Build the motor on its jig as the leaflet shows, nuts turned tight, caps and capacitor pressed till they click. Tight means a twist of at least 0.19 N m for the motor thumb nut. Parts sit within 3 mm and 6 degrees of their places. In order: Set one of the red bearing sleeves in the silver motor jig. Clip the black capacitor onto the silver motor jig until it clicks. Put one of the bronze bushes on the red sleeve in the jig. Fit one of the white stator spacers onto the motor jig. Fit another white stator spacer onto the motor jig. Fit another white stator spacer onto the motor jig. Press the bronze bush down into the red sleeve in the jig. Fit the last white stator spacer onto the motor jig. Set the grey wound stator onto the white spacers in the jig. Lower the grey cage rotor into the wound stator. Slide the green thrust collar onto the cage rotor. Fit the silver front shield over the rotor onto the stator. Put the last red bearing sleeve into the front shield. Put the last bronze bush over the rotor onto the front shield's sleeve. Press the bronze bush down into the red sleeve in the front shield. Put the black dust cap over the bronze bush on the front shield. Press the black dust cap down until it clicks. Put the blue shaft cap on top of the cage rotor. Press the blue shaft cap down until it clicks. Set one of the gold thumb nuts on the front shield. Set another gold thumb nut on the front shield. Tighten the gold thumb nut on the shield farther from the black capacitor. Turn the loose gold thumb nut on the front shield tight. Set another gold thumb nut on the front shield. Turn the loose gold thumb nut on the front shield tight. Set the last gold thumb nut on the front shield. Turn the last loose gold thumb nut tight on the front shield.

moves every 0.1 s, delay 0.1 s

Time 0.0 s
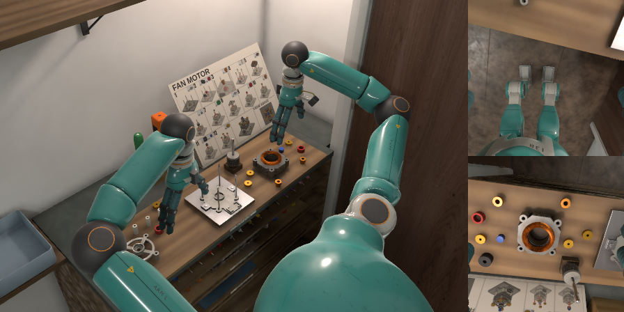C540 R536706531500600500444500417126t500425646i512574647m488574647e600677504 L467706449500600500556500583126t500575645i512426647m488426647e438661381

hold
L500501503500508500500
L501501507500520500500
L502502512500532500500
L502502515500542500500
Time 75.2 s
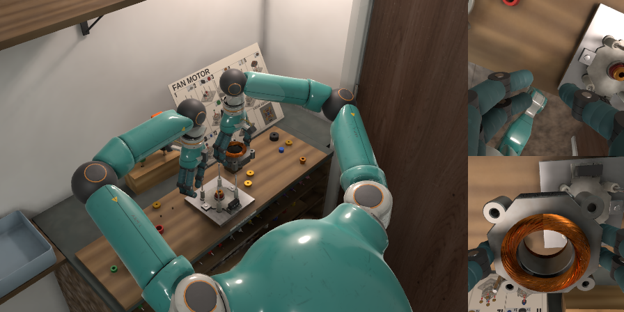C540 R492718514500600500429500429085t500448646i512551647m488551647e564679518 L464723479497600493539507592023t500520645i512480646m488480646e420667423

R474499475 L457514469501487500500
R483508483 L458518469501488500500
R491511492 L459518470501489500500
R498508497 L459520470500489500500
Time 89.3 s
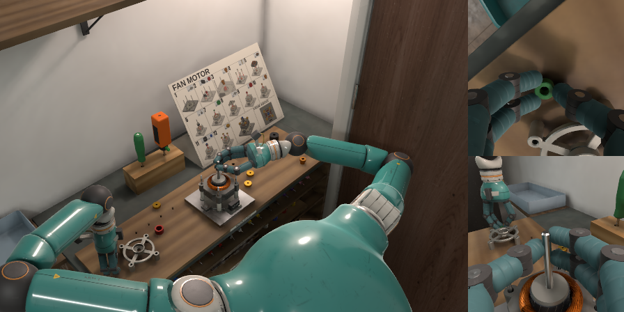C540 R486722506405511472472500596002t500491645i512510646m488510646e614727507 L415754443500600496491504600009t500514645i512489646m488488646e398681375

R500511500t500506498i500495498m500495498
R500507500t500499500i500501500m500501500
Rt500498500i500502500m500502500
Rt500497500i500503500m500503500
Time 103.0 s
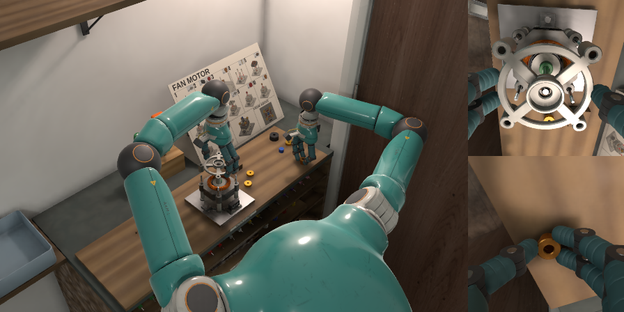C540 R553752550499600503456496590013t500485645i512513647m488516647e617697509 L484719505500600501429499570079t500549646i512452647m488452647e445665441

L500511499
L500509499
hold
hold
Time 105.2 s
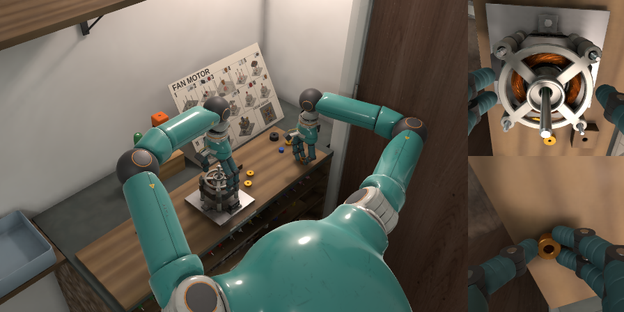C540 R553752550499600503456496590013t500485645i512513647m488516647e617697509 L484731505499600500428499570090t500554646i512448647m488448647e443670443

L493479495i500511500m500512500
L484483489500503500500i500511500m500512500e487487487
L474491483500505499500i500512500m500512500
L465502478499506499500t500498500i500512500m500512500
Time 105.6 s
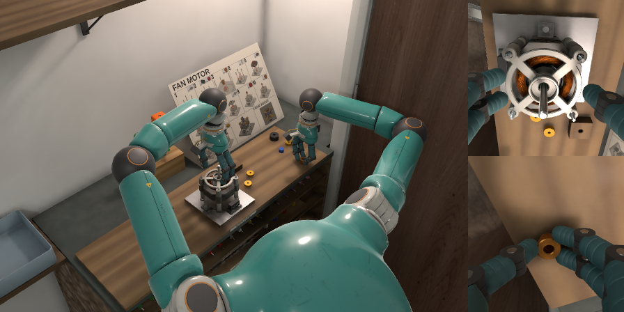C540 R553752550499600503456496590013t500485645i512513647m488516647e617697509 L480724503499600500430499571066t500541646i512458647m488459647e441666440

L461513474499507499500t500494500i500512500m500512500
L460520473499507499500t500488500i500511500m500506500
L461523474499507499500t500488500i500506500m500505500
L462525475499506500500t500499500i500502500
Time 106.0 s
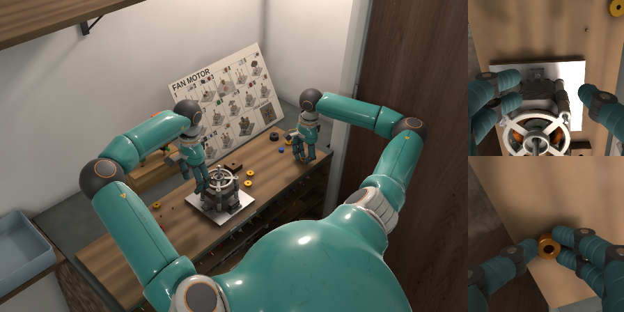C540 R553752550499600503456496590013t500485645i512514647m488516647e617697509 L465728492500600500437500578047t500536646i512471647m488472647e425667429

L463527476499506500500t500495499i500506499m500508499
L465527476499506499500t500498500i500502500m500501500
L468526478499506499500t500491498i500505499m500504499e479509474
L476521484499504500500t500497500i500499500m500499500e486506481
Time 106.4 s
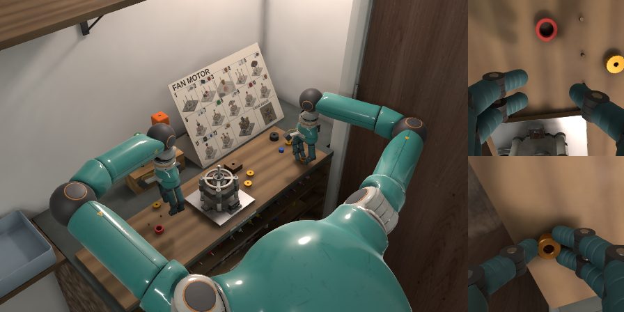C540 R553752550498600503456496590013t500485645i512514647m488516647e617697509 L449739481501600498445502583035t500529645i512477647m488477646e413673417

L484514489500503500500
Rt500506498i500496499m500492497 L492507494
L497502498
hold
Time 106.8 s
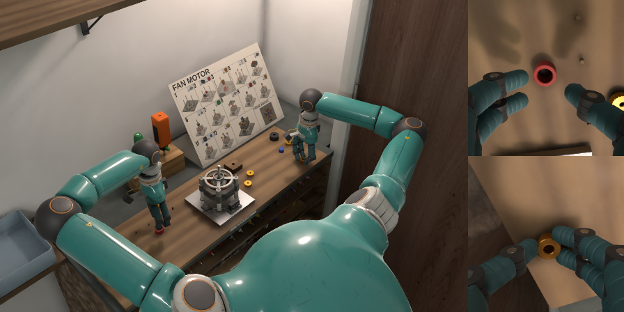C540 R553752550499600503456496590013t500485645i512514647m488516647e617697509 L441745476502600498449502586033t500526645i512476646m488476646e408676411

hold
L500509501499500500500
L499517501
L499518501
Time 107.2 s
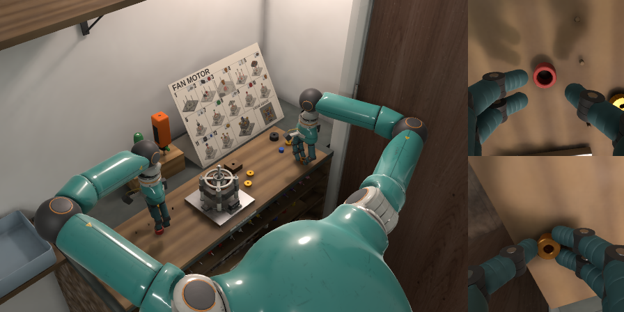C540 R553752550499600503456496590013t500485645i512513647m488516646e617697509 L441748476502600497449503586033t500526645i512476646m488476646e408678412

L500512500t500496500i500504500m500503500
L500509500i500505500m500504500
L500506500t500495500m500504500
L500503500t500496500i500505500m500504500
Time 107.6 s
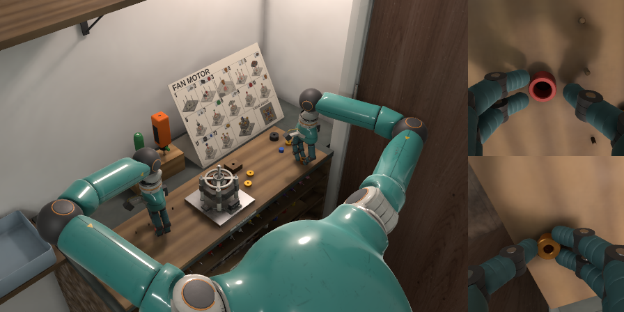C540 R553752550499600503456496590013t500485645i512513647m488516646e617697509 L441753476502600497449503586028t500523645i512479646m488478646e408679413

L500501500t500496500i500505500m500504500
Lt500496500i500505500m500504500
Lt500501500i500505500m500504500
Lt500498500i500501500m500501500
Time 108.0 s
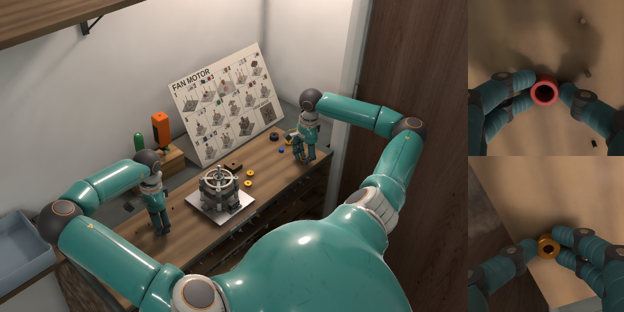C540 R553752550499600503456496590013t500485645i512513647m488516646e617697509 L441754476502600497449503586020t500520646i512484647m488483647e408680413

Lt500494498i500503498m500503499
Lt500490496i500505497m500504498
Lt500490496i500507497m500506498
L501498500t500490497m500507498
L504487502t500491497i500508498
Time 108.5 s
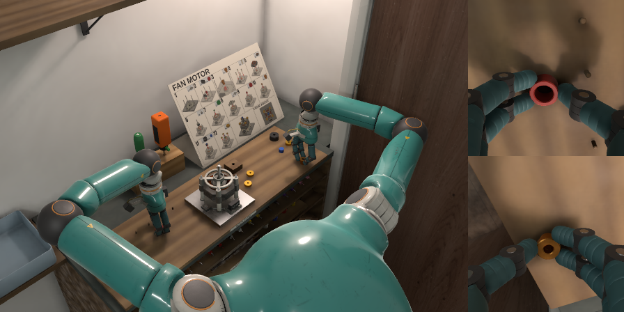C540 R553752550499600503456497590013t500485645i512513647m488516646e617697509 L441754476502600497449503586018t500518645i512484646m488482646e408680413

L508474506
L517465513
L526463519
L532464522
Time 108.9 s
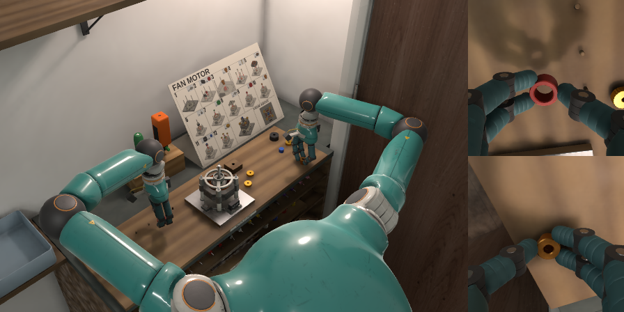C540 R553752550499600503456496590013t500485645i512513647m488516646e617697509 L446742480502600497449503586017t500518645i512484647m488483646e412674417

L534466523
L535468524e530483526
L536469525
L537471526
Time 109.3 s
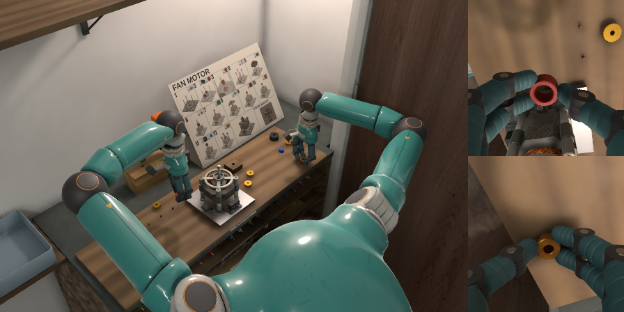C540 R553752550499600503456497590013t500485645i512513647m488516646e617697509 L459729489502600497449503586017t500518645i512484647m488483646e421669426

L537474526
L537476525500500500500
L535479523
L528487519
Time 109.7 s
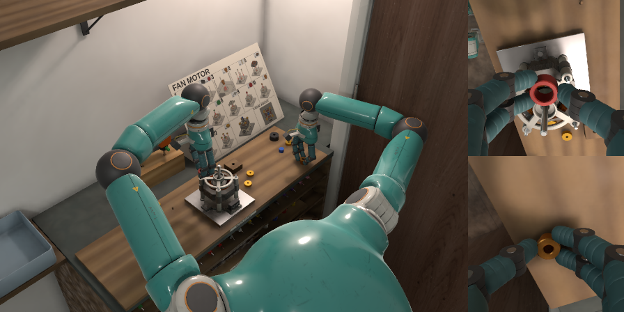C540 R553752550499600503456497590013t500485645i512513647m488516646e617697509 L475718500501600497449503586017t500518645i512484647m488483646e437665437

L519495514
L509499507
hold
hold
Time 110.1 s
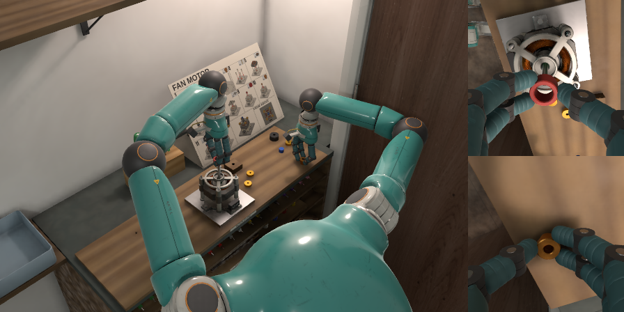C540 R553752550499600503456497590013t500485645i512513647m488516646e617697509 L484714506501600497449503586017t500518645i512484647m488483646e448665443

hold
hold
L499503499499500499500
L499508498499500498500
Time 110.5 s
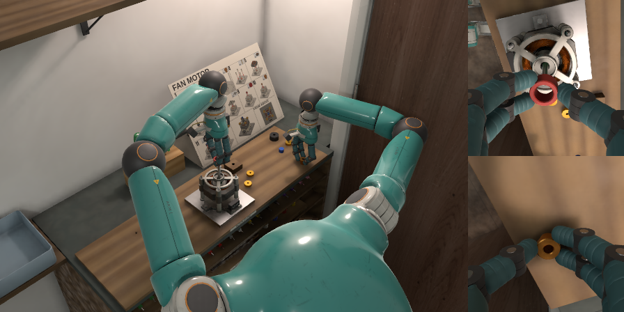C540 R553752550499600503456496590013t500485645i512513647m488516646e617697509 L483714506502600497449504586017t500518645i512484647m488483646e447665442

L499514499
L500518500
L500520500
L500519500
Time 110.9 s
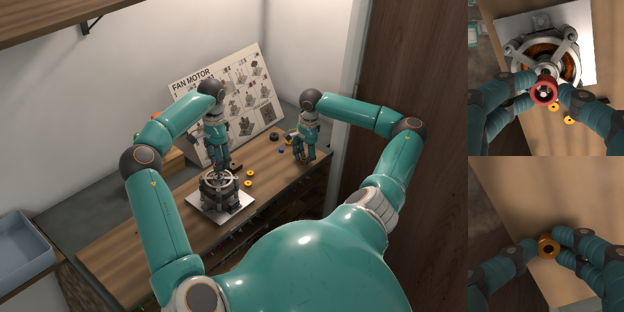C540 R553752550499600503456496590013t500485645i512513647m488516646e617697509 L483720505503600496449505586017t500518645i512484647m488483646e445667443

L500514500
L500509500t500494498i500506498m500506498
L500505500t500498499i500502499m500502499
L500503500t500501500i500499500m500499500
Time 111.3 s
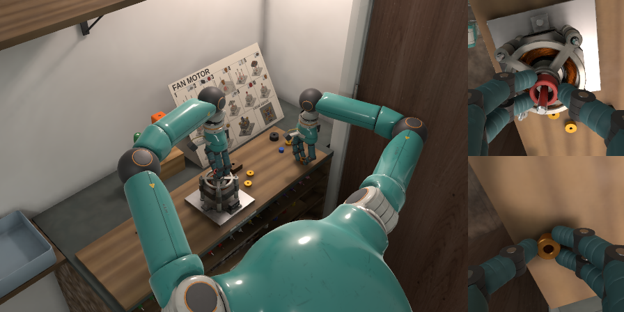C540 R553752550499600503456496590013t500485645i512513647m488516646e617697509 L483726506503600496449505586018t500518645i512484647m488483646e444670443

Lt500502500i500498500m500498500
Lt500503500i500497500m500496500
Li500497500
hold
